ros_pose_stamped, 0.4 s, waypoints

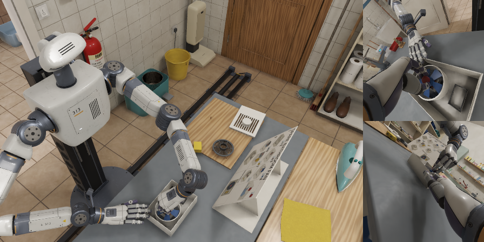R 467 -156 -7, 30 30 -90, 64 64 43, 30, tips 55 104 74, 26 144 97, 4 154 101, -17 145 97, -40 123 85. L 589 -47 68, 0 0 -100, 61 79 0, 15, tips 16 -31 125, 24 -61 125, 6 -61 126, -10 -42 56, -22 -42 51. Base. Camera 922 -442 1156, -39 56 -74, 81 58 2
right_pose: {position: {x: 0.4669, y: -0.1558, z: -0.0074}, orientation: {x: 0.375, y: 0.901, z: 0.201, w: 0.084}}
right_gripper: {position: 0.0297}
right_thumb: {thumb_x: 0.0552, thumb_y: 0.1039, thumb_z: 0.0742}
right_index: {index_x: 0.0265, index_y: 0.1435, index_z: 0.0968}
right_middle: {middle_x: 0.0042, middle_y: 0.1538, middle_z: 0.1014}
right_ring: {ring_x: -0.0175, ring_y: 0.1448, ring_z: 0.0967}
right_little: {little_x: -0.0402, little_y: 0.1229, little_z: 0.0849}
left_pose: {position: {x: 0.5892, y: -0.0474, z: 0.0685}, orientation: {x: -0.322, y: -0.947, z: 0.001, w: 0.000}}
left_gripper: {position: 0.0152}
left_thumb: {thumb_x: 0.0160, thumb_y: -0.0310, thumb_z: 0.1246}
left_index: {index_x: 0.0244, index_y: -0.0612, index_z: 0.1254}
left_middle: {middle_x: 0.0063, middle_y: -0.0611, middle_z: 0.1256}
left_ring: {ring_x: -0.0105, ring_y: -0.0425, ring_z: 0.0558}
left_little: {little_x: -0.0220, little_y: -0.0416, little_z: 0.0507}
base: {forward: 0.0000, left: 0.0000, turn_left: 0.000}

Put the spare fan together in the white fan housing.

right_pose: {position: {x: 0.4663, y: -0.1562, z: -0.0153}, orientation: {x: 0.379, y: 0.904, z: 0.183, w: 0.075}}
right_gripper: {position: 0.0146}
right_thumb: {thumb_x: 0.0561, thumb_y: 0.1038, thumb_z: 0.0742}
right_index: {index_x: 0.0234, index_y: 0.1396, index_z: 0.1007}
right_middle: {middle_x: 0.0032, middle_y: 0.1459, middle_z: 0.1100}
right_ring: {ring_x: -0.0125, ring_y: 0.1447, ring_z: 0.0988}
right_little: {little_x: -0.0407, little_y: 0.1238, little_z: 0.0844}
left_pose: {position: {x: 0.5898, y: -0.0469, z: 0.0678}, orientation: {x: -0.268, y: -0.963, z: -0.003, w: 0.002}}
left_gripper: {position: 0.0226}
left_thumb: {thumb_x: 0.0162, thumb_y: -0.0258, thumb_z: 0.1247}
left_index: {index_x: 0.0245, index_y: -0.0656, index_z: 0.1256}
left_middle: {middle_x: 0.0063, middle_y: -0.0663, middle_z: 0.1258}
left_ring: {ring_x: -0.0107, ring_y: -0.0427, ring_z: 0.0555}
left_little: {little_x: -0.0216, little_y: -0.0415, little_z: 0.0507}
base: {forward: 0.0000, left: -0.0001, turn_left: 0.000}
